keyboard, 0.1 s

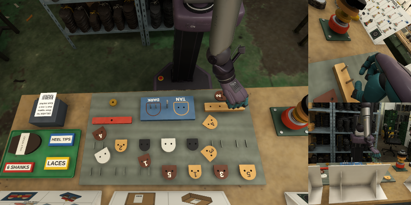R 273 694 292, 5 100 -5, 64 -7 -76, 7, tips 18 31 107, 18 63 108, 6 43 74, -10 40 66, -21 39 60. Base. Camera 1634, -6 92 39, 100 7 0

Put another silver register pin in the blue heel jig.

> d1
